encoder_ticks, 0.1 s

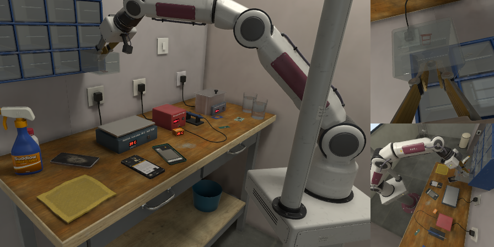R joints -64 40 48 -26 48 35, 458 686 1208, 60 48 -64, -62 78 0, 17. Camera -583 601 1354, 90 -22 -37, -21 -98 5
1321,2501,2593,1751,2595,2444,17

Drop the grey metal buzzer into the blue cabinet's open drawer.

1321,2500,2593,1751,2595,2444,32
